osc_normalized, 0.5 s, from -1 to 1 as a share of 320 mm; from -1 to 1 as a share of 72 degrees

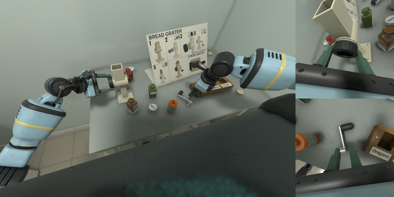R 431 -357 79, 21 13 -97, 58 -81 1, 24. L 571 49 134, 39 -78 -49, -78 0 -62, 59. Base. Camera 131 -21 535, 58 -17 -80, -28 -96 0

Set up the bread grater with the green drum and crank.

[0.000, 0.000, 0.000, 0.000, 0.000, 0.000, 0.57, 0.000, 0.000, 0.000, 0.000, 0.000, 0.000, -0.32, 0.000, 0.000, 0.000]
